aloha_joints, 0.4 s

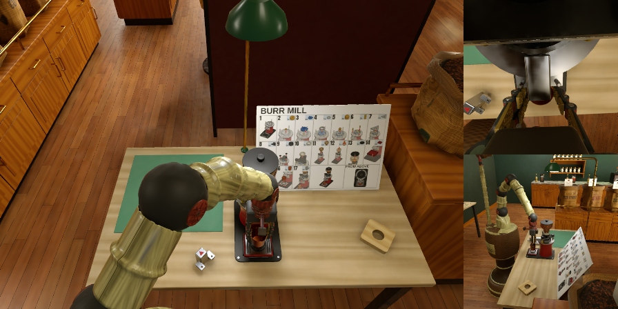R joints 96 9 34 98 -1 39 -38, -24 -512 97, -1 0 -100, -84 -54 1, 53. Torso joints 144. Base. Camera -226 -37 1084, 36 -56 -75, -85 -53 -1
[1.672, 0.162, 0.594, 1.703, -0.014, 0.682, -0.657, 0.40, 0.144, 0.000, 0.000, 0.000]

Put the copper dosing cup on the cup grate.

[1.672, 0.173, 0.604, 1.701, -0.015, 0.662, -0.659, 0.33, 0.144, 0.000, 0.000, 0.000]
